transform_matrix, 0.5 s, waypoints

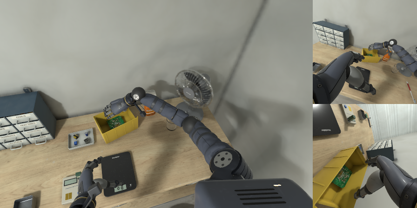R 683 -379 180, 45 -24 -86, 46 89 0, 96, tips 15 -12 123, 21 106 124, 4 106 126, -12 107 121, -28 105 102. L 427 -40 385, -19 -72 -67, -97 25 0, 96, tips 15 12 123, 21 -106 124, 3 -106 126, -12 -107 121, -28 -103 103. Camera 193 93 1006, 29 -59 -75, -87 -48 4
right matrix: -0.764 0.462 0.450 0.683 0.396 0.887 -0.238 -0.379 -0.509 -0.003 -0.861 0.180; gripper: 0.096; thumb: 0.015 -0.012 0.123; index: 0.021 0.106 0.124; middle: 0.004 0.106 0.126; ring: -0.012 0.107 0.121; little: -0.028 0.105 0.102
left matrix: -0.165 -0.968 -0.188 0.427 -0.647 0.250 -0.720 -0.040 0.744 0.003 -0.668 0.385; gripper: 0.096; thumb: 0.015 0.012 0.123; index: 0.021 -0.106 0.124; middle: 0.003 -0.106 0.126; ring: -0.012 -0.107 0.121; little: -0.028 -0.103 0.103

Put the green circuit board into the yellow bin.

right matrix: -0.766 0.461 0.448 0.606 0.397 0.887 -0.235 -0.360 -0.506 -0.003 -0.863 0.211; middle: 0.004 0.105 0.126
left matrix: -0.165 -0.968 -0.187 0.426 -0.648 0.249 -0.720 -0.040 0.744 0.002 -0.669 0.386; index: 0.021 -0.105 0.124; middle: 0.004 -0.107 0.126; little: -0.028 -0.104 0.102
